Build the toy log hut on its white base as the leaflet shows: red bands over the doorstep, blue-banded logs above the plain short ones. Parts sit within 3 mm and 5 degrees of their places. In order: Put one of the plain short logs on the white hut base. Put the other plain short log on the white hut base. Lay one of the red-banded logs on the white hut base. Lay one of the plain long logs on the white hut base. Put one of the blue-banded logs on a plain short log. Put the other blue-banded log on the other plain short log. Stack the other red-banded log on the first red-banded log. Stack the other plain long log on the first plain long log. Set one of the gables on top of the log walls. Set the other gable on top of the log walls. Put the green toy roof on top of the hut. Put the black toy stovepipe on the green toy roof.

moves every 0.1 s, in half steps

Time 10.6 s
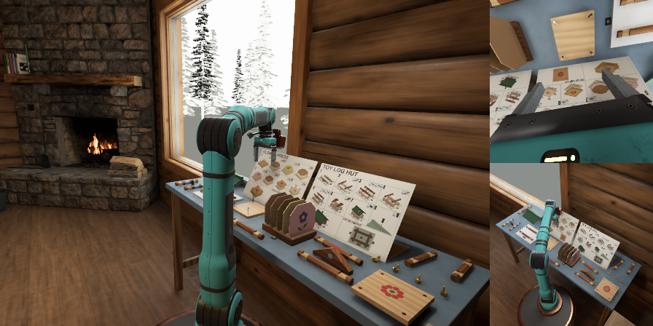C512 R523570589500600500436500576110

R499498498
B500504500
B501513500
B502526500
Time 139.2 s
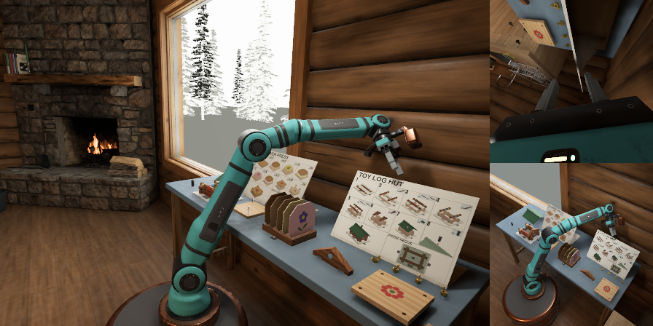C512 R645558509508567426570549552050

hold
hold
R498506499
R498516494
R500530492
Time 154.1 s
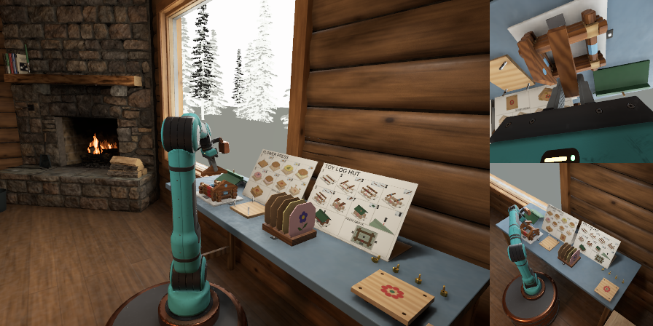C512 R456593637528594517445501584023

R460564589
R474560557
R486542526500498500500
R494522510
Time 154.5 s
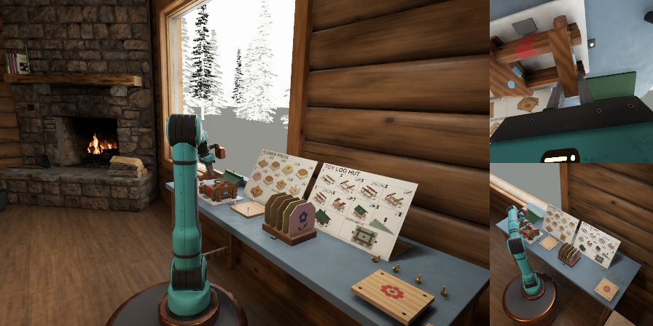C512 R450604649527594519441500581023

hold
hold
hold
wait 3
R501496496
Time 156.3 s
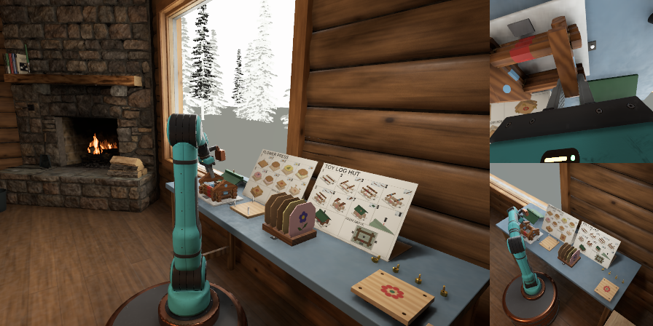C512 R451607649527595519441501581023

R499510498
R499510498
R499510498
R499510498
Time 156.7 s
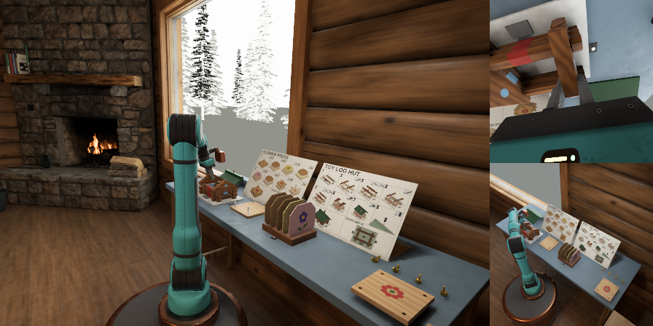C512 R451609649527595519441501581023

R499508498
hold
hold
hold
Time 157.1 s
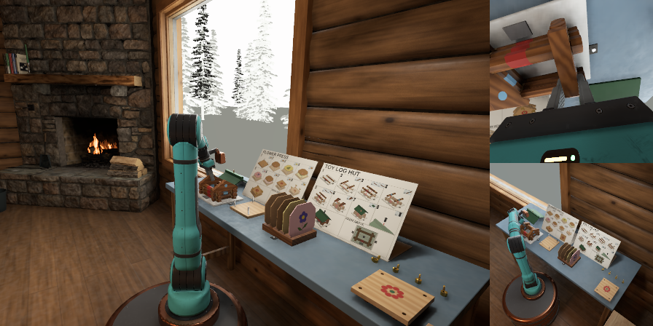C512 R451610649527595519441501581023

R499498496502500499515
hold
hold
hold
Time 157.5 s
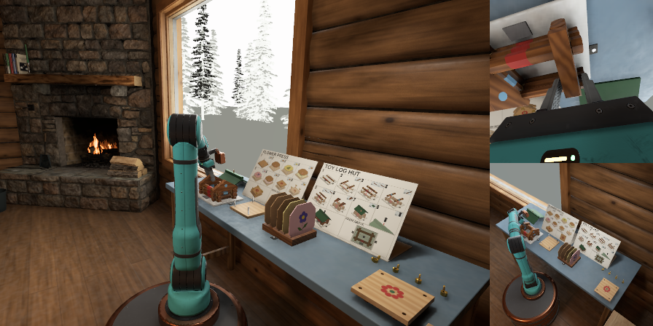C512 R451610649527594519441500581038

R501496498
R497476495
R492448492
R498428499500496500500
R511422511500488500500
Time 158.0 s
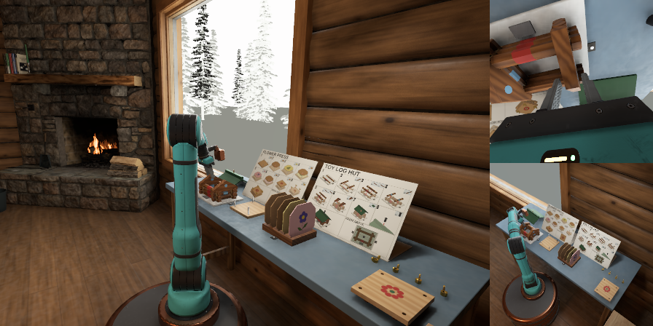C512 R450604649527594520441500580038

R536434540500470500500
R557444566500450500500
R572464582500434500500
R573478586502424499500
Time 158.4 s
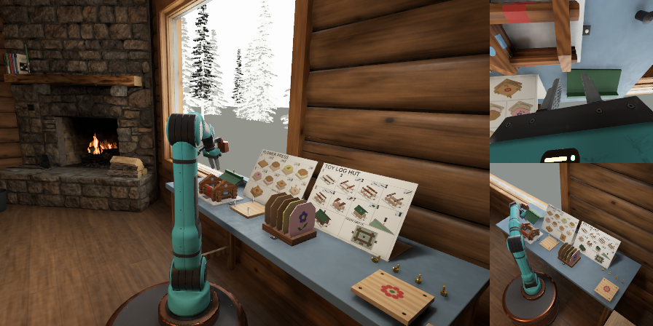C512 R458594658521595525423500563038

R570492583502420499500
R564498578504418499500
R560500577504418499500
R554498579504418499500
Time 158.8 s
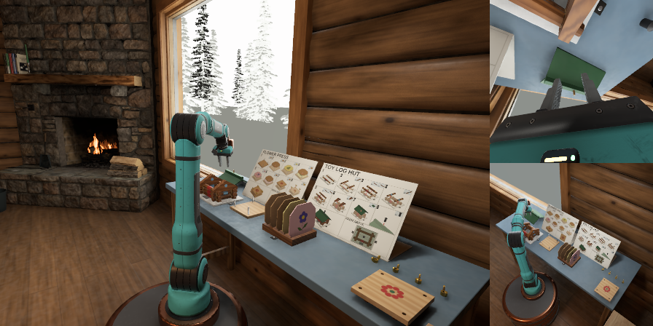C512 R469594672507594532402500520038

R553496583504418499500
R552498587502420499500
R553506591502424499500
R552518594502430501500
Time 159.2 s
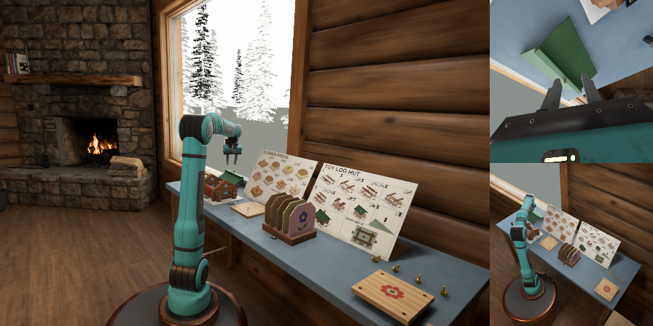C512 R478594687491594532404500473038

R540530578502446501500
R523536556502464501500
R508528529502482499500
hold
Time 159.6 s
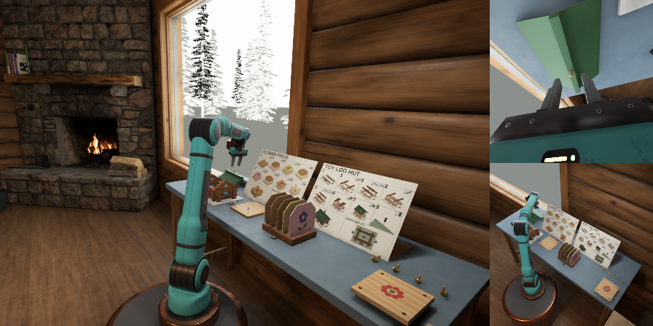C512 R484600699482594530414500449038

hold
hold
R496508501
R495520505
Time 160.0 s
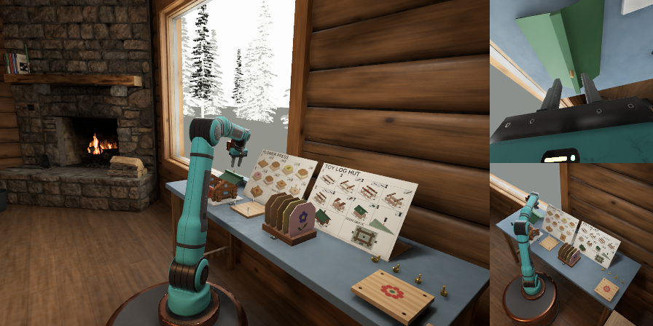C512 R484601700482594530414500448038

R492534510
R491542513
R491546513
R489546513
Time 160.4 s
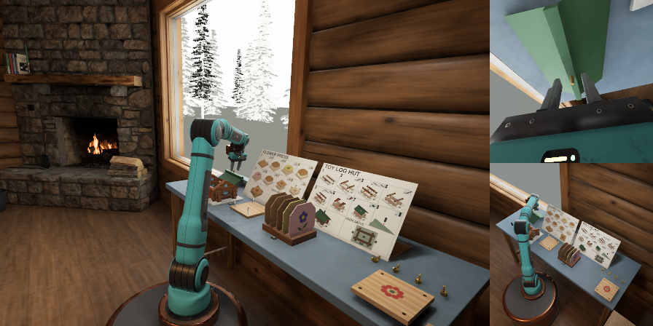C512 R482609702482594530414500449038

R490542511
R492534508
R495524505
R497512503
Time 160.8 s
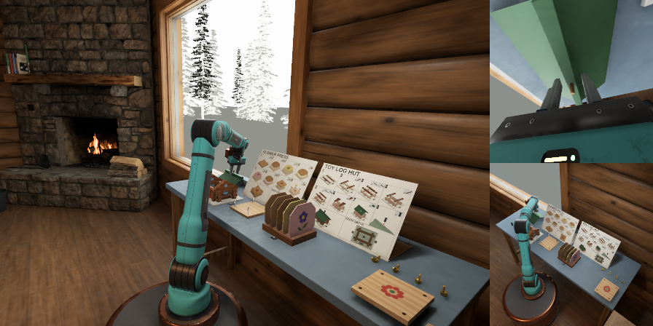C512 R481615704482594530414500449038

R498506501
hold
hold
R499496498500500500462
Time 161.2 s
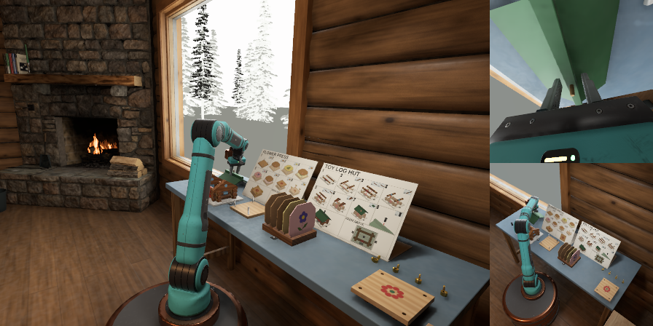C512 R481616704482594530414500449038

hold
hold
hold
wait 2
R496466493
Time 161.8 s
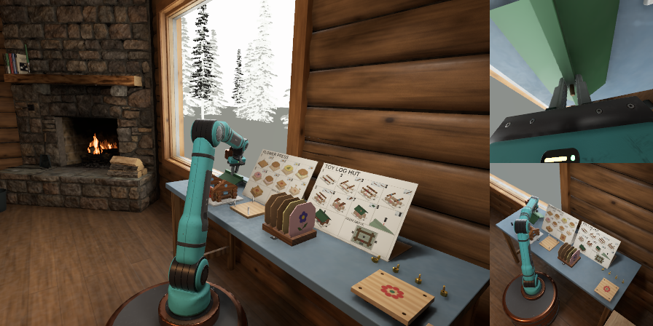C512 R481616704482594530414500449018

R492430486
R481386466500498500500
R471364446
R462360419500496500500
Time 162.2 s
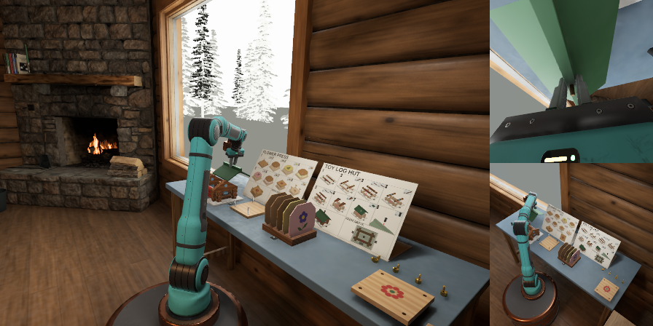C512 R477598699482594529415500448018

R456372396500494500500
R449398373500494500500
R447422357501494502500
R448448344501494502500
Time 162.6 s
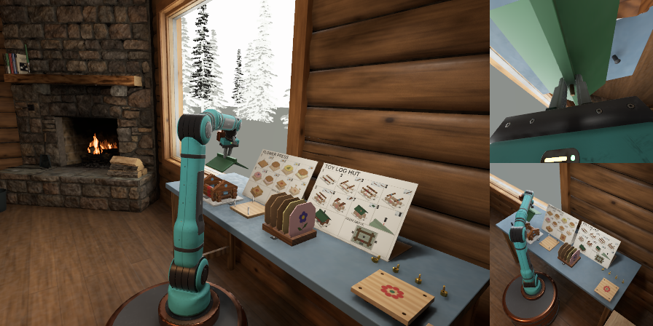C512 R469581677481594529416500445018

R450468335500494500500
R457488331500494500500
R465504331500494500500
R479526344
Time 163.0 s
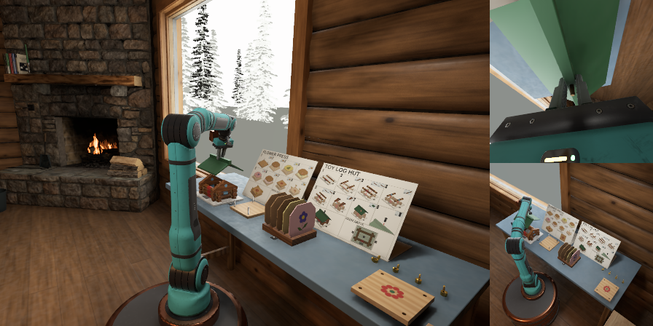C512 R461580649480594529419501442018

R489546366498496501500
R498556407
R502556446
R502538477
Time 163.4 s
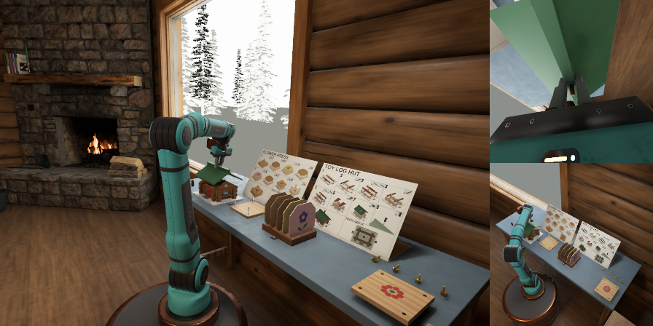C512 R461589634479594528419500441018

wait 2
R498498499
hold
R499498498
hold
R499500498
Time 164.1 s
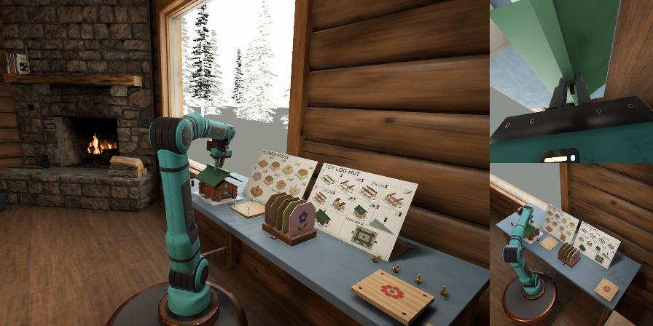C512 R461591634480594528419500441018

R499504498
R499508498
R499508498
R499508498
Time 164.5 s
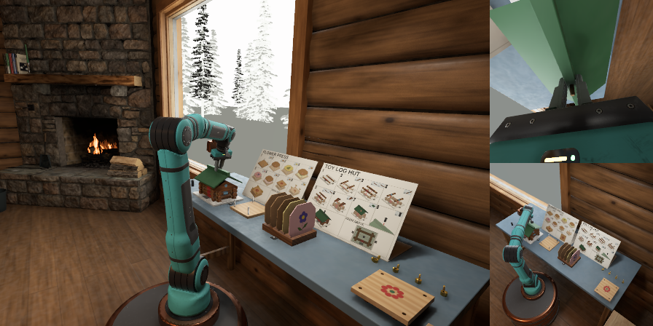C512 R461592634480594528419500441018

R499508498
R499508498
R499508498
R499510496
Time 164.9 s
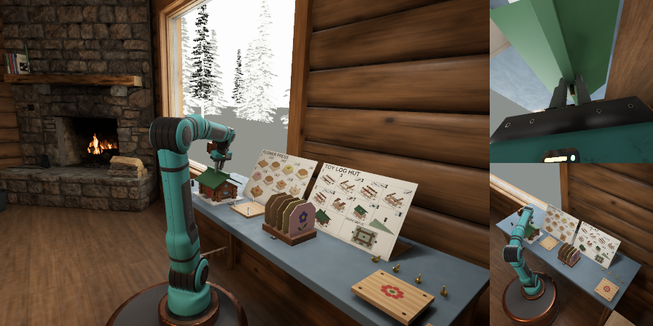C512 R461594634480594528419500441018

R499510496
R499510498
R499508498
R499508498
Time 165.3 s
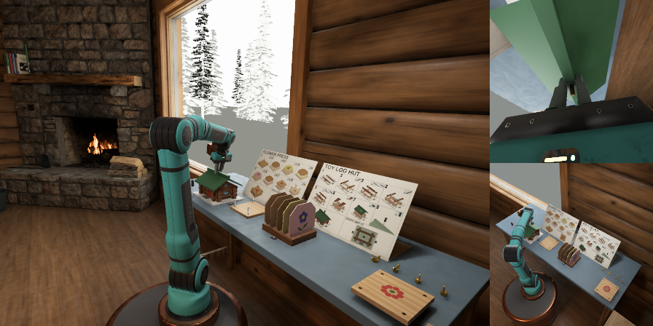C512 R461596634480594528419500441018

R499508498
R499508498
R499510498
hold
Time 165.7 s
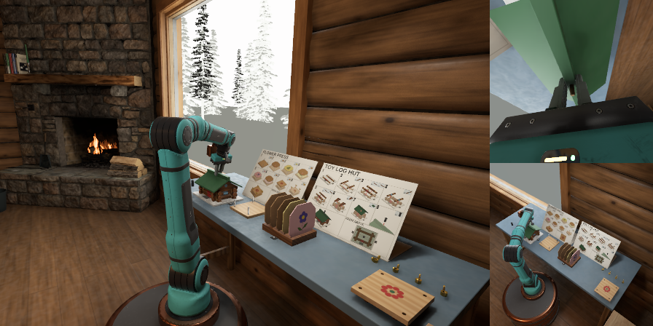C512 R461598634480594528419500441018

R499504498
hold
hold
R498500499500500500513
hold
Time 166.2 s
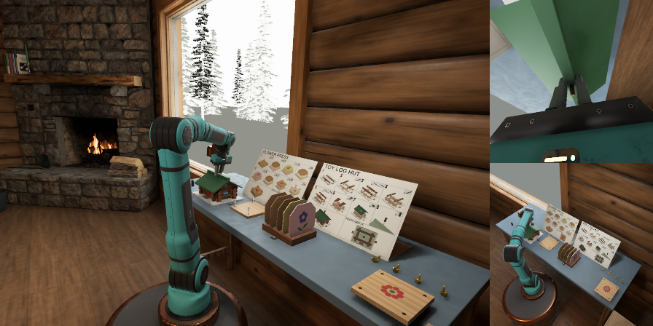C512 R461599634480594528419500441019

hold
R499498498
R502482493
R505456488
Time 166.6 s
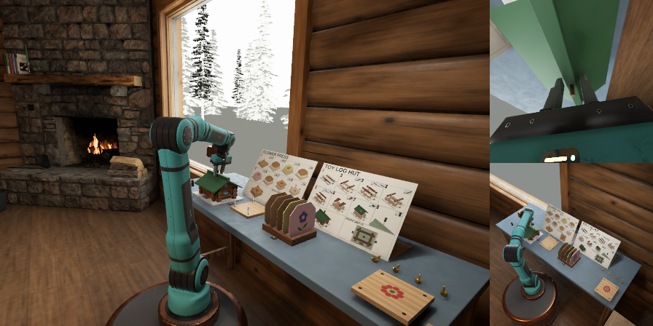C512 R461599634480594528419500441031

R500432494502500499513
R488424507502502499500
R461436533500506500500
R430456562498514501500
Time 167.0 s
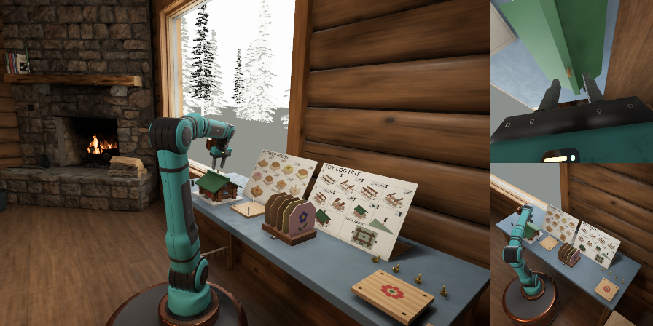C512 R459588635480594529419501442044

R402480584498522501500
R387504596500528500500
R380526602500534500500
R383542604502536501500
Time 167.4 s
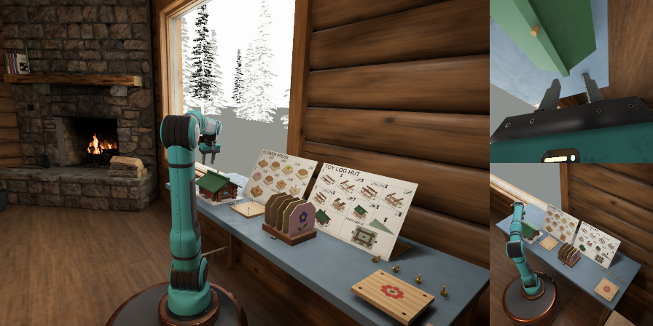C512 R442587651485594530411500455044

R387558605501538502500
R395572603501536502500
R408582597501532502500
R423586585502526501500
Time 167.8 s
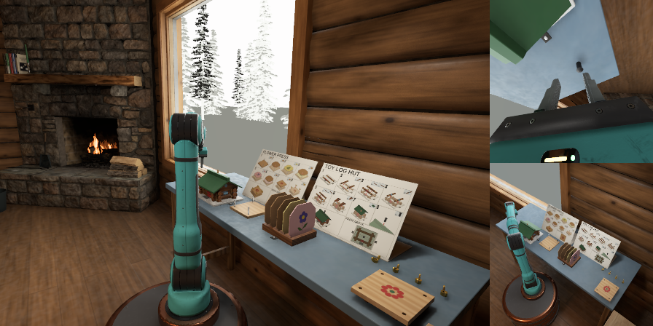C512 R424598669492594532403500475044

R445580566502520501500
R467568546502512499500
R482550527
R492526510500502500500
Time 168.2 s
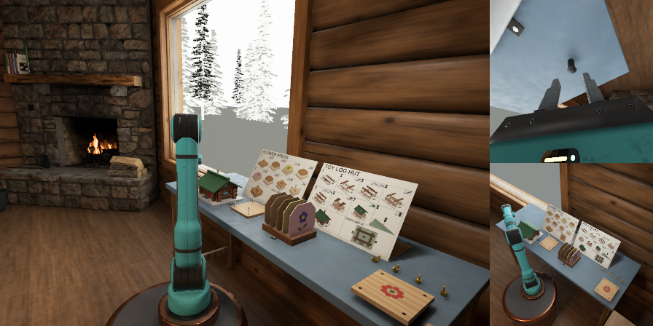C512 R417611679495594533401500484044

hold
R499498498
hold
hold
R499512502
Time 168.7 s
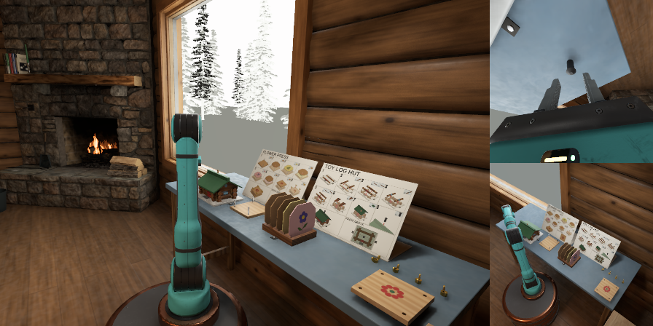C512 R416612679495594533401500484044

R498526507
R497542513
R498548517
R498548517
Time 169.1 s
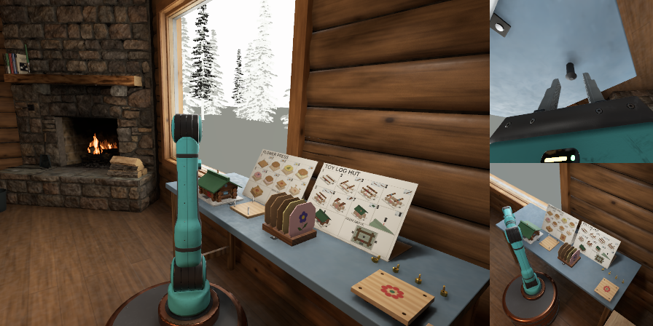C512 R416620682495594533401500484044

R498542515
R498530509
R499518504
hold
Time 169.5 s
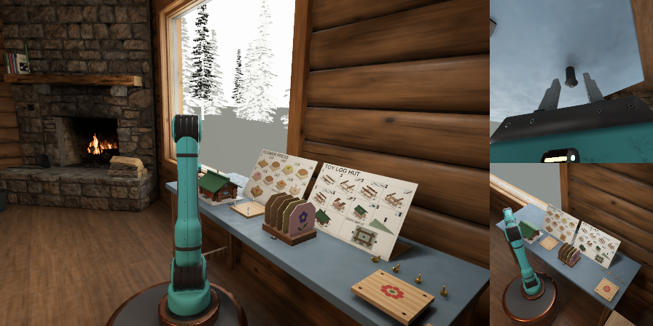C512 R416625684495594533401500484044

R499500498
hold
R499498498502500499460
R499498498502500499460
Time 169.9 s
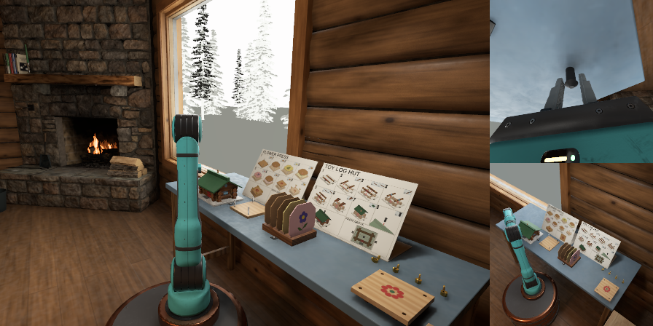C512 R416625684495594533401500484023

R499496498500500500471
hold
hold
hold
R504470493
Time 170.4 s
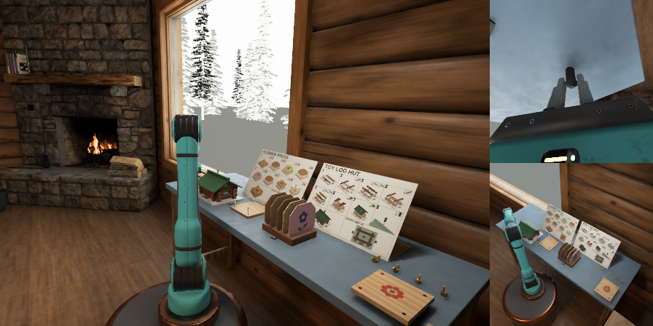C512 R416625684495594533401500484022

R510440485502502499500
R530406463502506499500
R547392442500510500500
R564384423500514500500
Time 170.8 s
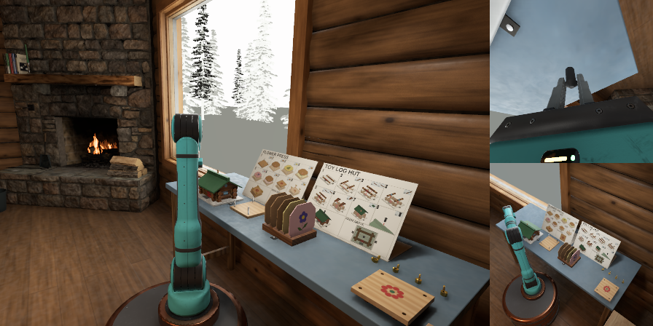C512 R420613679496594534401500487022

R570384415500516500500
R572382414500518500500
R573384416500520500500
R580394412499522498500
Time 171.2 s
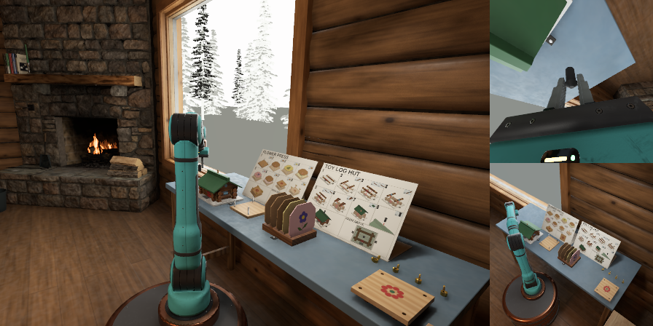C512 R432593665498594534400499497022

R590412404499522498500
R600432395498520499500
R606452391498518501500
R601472397498514499500
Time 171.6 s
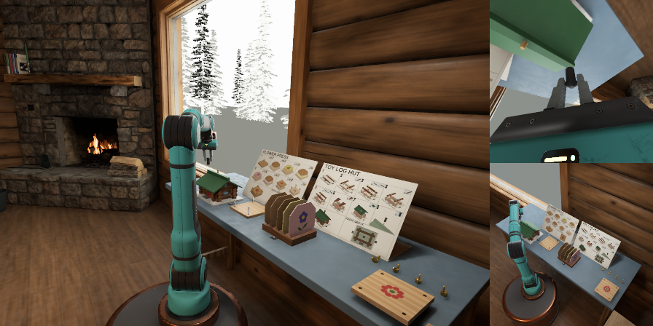C512 R448580648502594534400499509022

R590492410499512498500
R567512432
R542526456
R521524478499502498500
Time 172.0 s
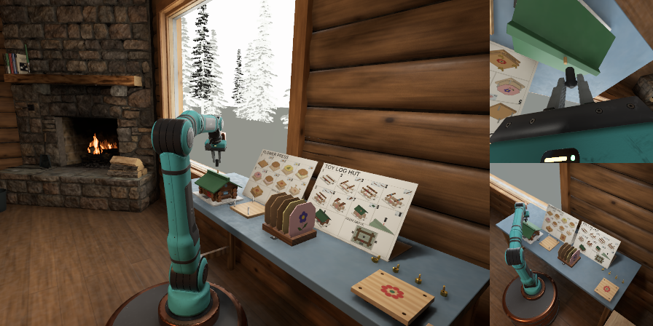C512 R460581635504594534401499514022

hold
R501504498
hold
hold
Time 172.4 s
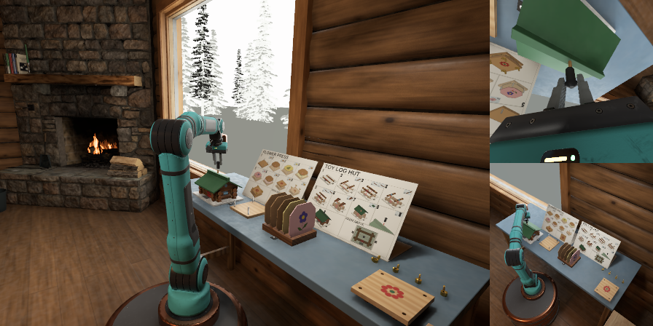C512 R462583635505594533401500515022

hold
R498502499
R498506499
R498510499
R499512498
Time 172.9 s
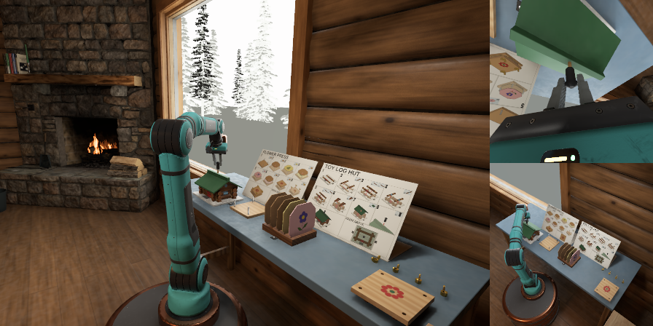C512 R461584635505594533401500515022

R499512498
R499512498
R499512498
R499512498
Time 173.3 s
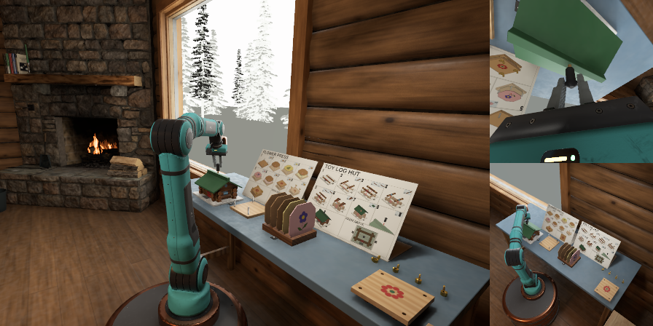C512 R461586635505594533401500515022

R499512498
R499512498
R499512498
R499510498
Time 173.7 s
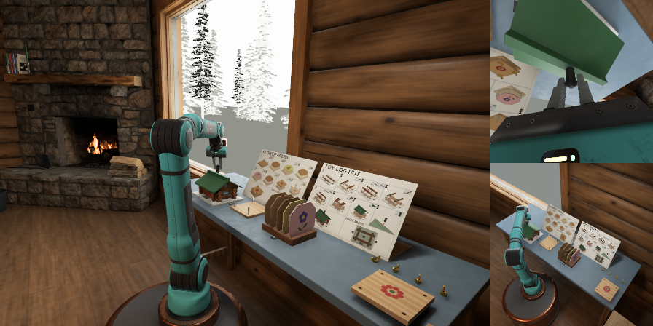C512 R461589635505594533401500515022

R499506498
hold
hold
R499500498500500500518
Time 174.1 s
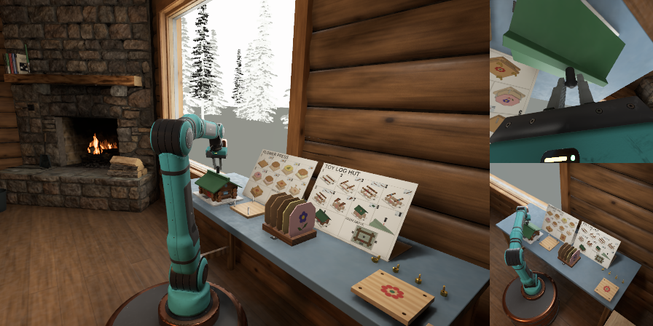C512 R461590635505594533401500515022

hold
hold
hold
R497494497
R497472488
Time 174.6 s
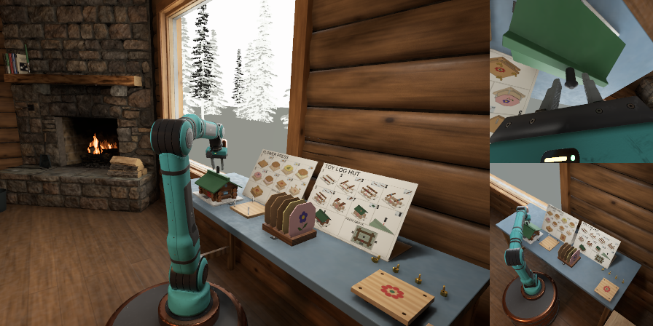C512 R461590635505594533401500515040

R496446476500500500525
R492424448
R490416424
R487420406
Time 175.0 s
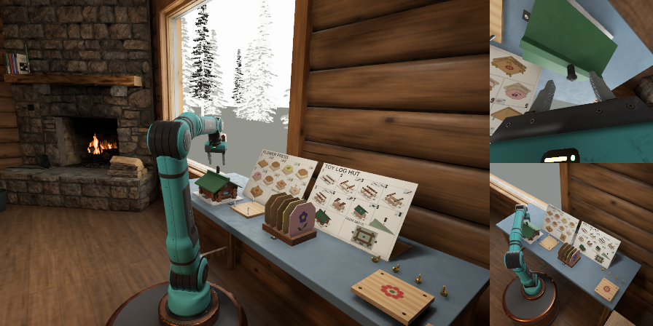C512 R460580628505594533401500515065

R487430406
R488442423
R491456442
R493472467
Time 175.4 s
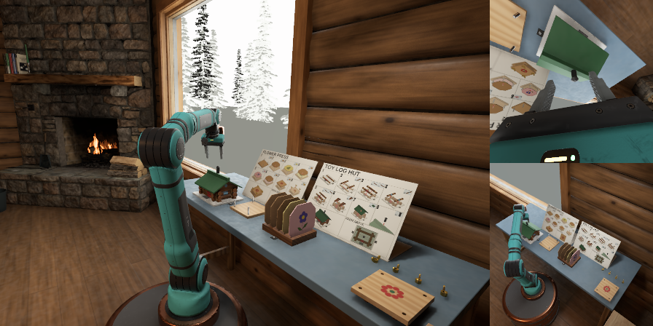C512 R458569614505594534401500515065

hold
hold
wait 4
R498498501
hold
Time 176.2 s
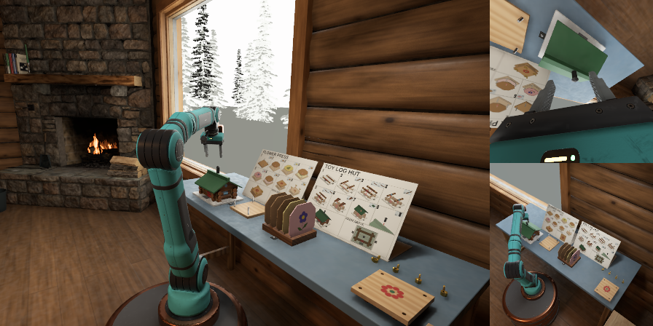C512 R458568612505594533401500515065

hold
hold
hold
hold
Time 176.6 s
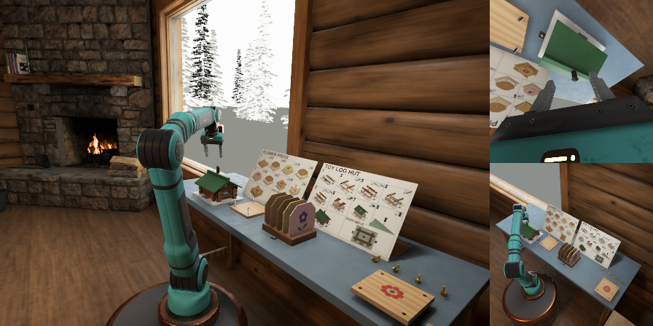C512 R458568612505594533401500515065

hold
hold
hold
hold
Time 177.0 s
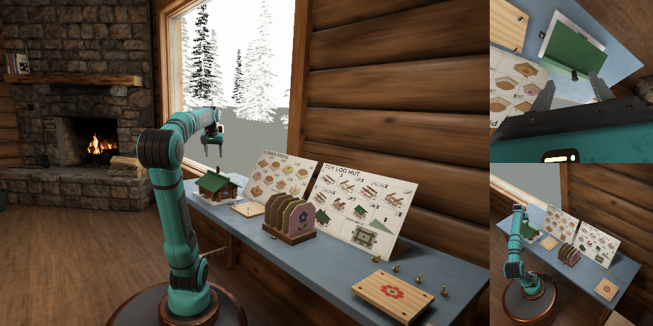C512 R458568612505594533401500515065

done
